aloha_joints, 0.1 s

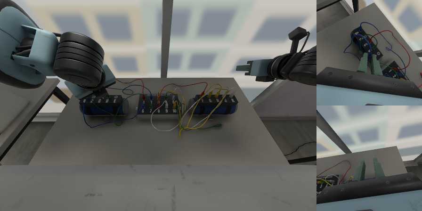R joints 140 76 -112 125 51 -52 -121, 564 -351 1043, 81 7 -58, 8 -100 0, 25. L joints 148 38 -114 130 80 -93 -51, 455 219 1020, 42 37 -83, 66 -75 0, 12. Torso joints 408. Base. Head 0 54. Camera 186 0 1304, 59 0 -81, 0 -100 0
[2.589, 0.655, -1.989, 2.263, 1.400, -1.624, -0.886, 0.11, 2.448, 1.331, -1.951, 2.173, 0.889, -0.903, -2.112, 0.22, 0.408, 0.000, 0.000, 0.000, -0.001, 0.944]

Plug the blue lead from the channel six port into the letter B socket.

[2.602, 0.740, -2.124, 2.359, 1.070, -1.654, -0.938, 0.00, 2.448, 1.330, -1.951, 2.173, 0.888, -0.904, -2.111, 0.22, 0.408, 0.000, 0.000, 0.000, -0.001, 0.944]
